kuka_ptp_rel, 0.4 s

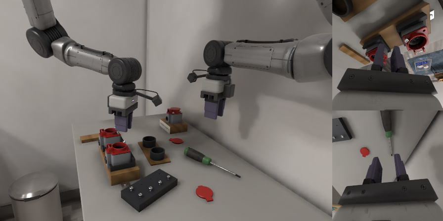R joints -6 39 -39 122 25 -90 -21, 261 -222 184, 0 0 -100, 94 -34 0, 30. L joints 31 22 -103 109 26 -84 14, 177 43 127, 0 5 -100, -100 -8 0, 19. Torso joints 629. Base. Camera -353 -271 372, 91 30 -30, 33 -94 4

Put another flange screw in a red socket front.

R: PTP_REL {A1 0.08, A2 -0.08, A3 -0.03, A4 -0.03, A5 -0.01, A6 -0.04, A7 0.00}
L: PTP_REL {A1 -10.19, A2 -7.78, A3 1.47, A4 -2.91, A5 -8.26, A6 -4.91, A7 18.16}
